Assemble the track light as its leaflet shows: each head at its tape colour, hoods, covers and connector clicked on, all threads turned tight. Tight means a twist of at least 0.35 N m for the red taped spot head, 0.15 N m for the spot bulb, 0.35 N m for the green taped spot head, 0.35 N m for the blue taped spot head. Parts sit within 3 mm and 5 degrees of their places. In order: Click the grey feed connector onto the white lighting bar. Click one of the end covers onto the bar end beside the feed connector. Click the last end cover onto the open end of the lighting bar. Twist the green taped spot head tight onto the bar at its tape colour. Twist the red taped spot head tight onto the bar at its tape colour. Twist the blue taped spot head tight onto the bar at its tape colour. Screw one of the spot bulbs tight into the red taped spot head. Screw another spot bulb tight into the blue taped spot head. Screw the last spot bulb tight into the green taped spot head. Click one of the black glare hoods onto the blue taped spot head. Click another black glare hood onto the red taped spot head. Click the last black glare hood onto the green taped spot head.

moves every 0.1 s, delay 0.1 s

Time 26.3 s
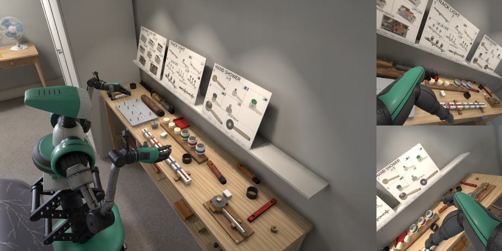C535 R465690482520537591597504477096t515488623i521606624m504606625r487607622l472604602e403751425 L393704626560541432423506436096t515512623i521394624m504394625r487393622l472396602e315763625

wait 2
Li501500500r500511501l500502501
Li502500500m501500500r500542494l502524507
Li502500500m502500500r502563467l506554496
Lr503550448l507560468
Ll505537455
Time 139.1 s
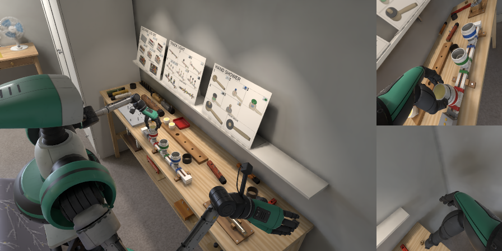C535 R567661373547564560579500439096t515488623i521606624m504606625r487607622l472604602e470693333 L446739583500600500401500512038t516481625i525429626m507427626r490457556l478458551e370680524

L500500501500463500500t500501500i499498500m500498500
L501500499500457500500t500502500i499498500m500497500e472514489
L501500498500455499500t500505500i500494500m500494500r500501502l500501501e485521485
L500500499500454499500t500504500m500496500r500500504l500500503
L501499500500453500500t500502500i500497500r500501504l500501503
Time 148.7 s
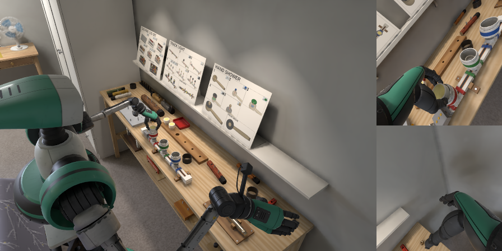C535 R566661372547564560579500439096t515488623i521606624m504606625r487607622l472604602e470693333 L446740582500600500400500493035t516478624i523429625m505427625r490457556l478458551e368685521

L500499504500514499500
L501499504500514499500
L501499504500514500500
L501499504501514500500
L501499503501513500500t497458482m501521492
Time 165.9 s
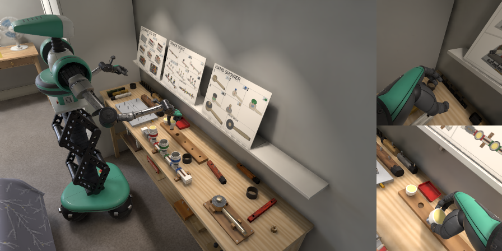C535 R477736593484598512561500579035t516523624i523572625m504573625r490541557l478541551e395686534 L373722756575564516520500402052t515487624i524419625m506420625r490459566l479461560e276716676

R505486449502500503500i498478493r499502499l500501500
R505486449
R505486449499500500500
R504486450498500499500
R504485450497500498500
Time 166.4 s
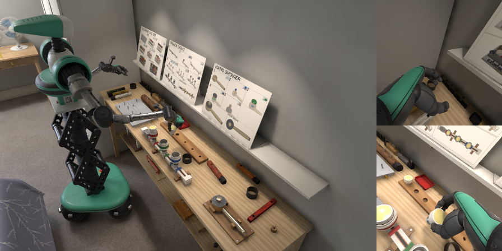C535 R480728565482597514561499579035t516523624i524572625m505573625r490543556l478542551e393679526 L373722756575564516520500402052t515487624i524419625m506420625r490459566l479461560e276716676

R504485450497500497500
R504487450496500496500t502541483
R503488450495500494500
R503491451494500493500
R503496453493500493500
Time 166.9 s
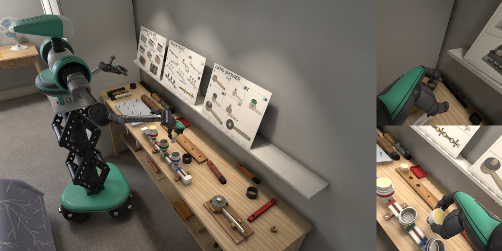C535 R482721538491599508561499579035t515523624i524571625m505573625r490543556l478542551e391672520 L373722756575564516520500402052t515487624i524419625m506420625r490459566l479461560e276716676

R502505463494500494500
R501516478496500495500
R500518491497500497500
R500509498
hold
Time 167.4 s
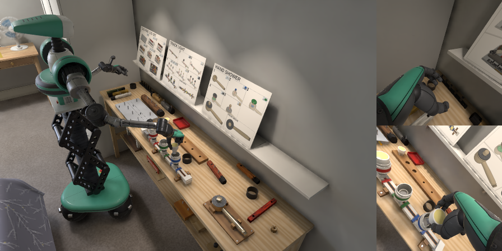C535 R483726524500600500561500579035t515523624i524571625m505573625r490543556l478542551e389673519 L373722756575564516520500402052t515487624i524419625m506420625r490459566l479461560e276716676

hold
hold
hold
R500500500
R502501501
R503502502
